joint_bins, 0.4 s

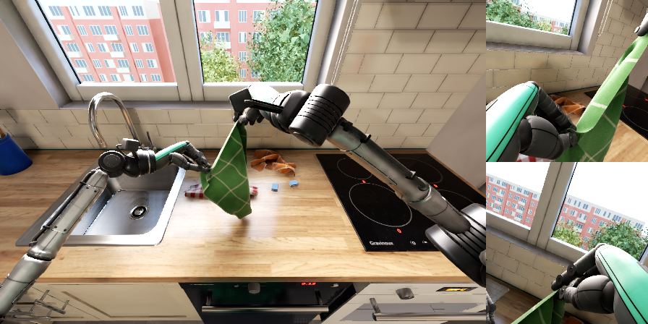R joints 54 34 -47 127 22 -72 66, 490 2 534, 46 42 -78, 84 7 54, 0, tips 17 46 125, 28 51 126, 4 46 125, -13 47 122, -27 49 110. L joints 17 37 -13 104 90 -53 8, 491 108 389, -7 -83 -56, -93 25 -26, 0, tips 12 -38 125, 17 -50 125, 3 -49 126, -12 -47 122, -28 -48 109. Torso joints 423. Base. Head 0 39. Camera 88 0 734, 77 0 -63, 0 -100 0

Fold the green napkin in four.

128 128 128 128 128 128 128 0 128 128 128 128 128 128 128 128 128 128 128 128 128 128 128 128 126 125 128 125 130 128 0 128 128 128 128 128 128 128 128 128 128 128 128 128 128 128 128 128 128 128 128 128
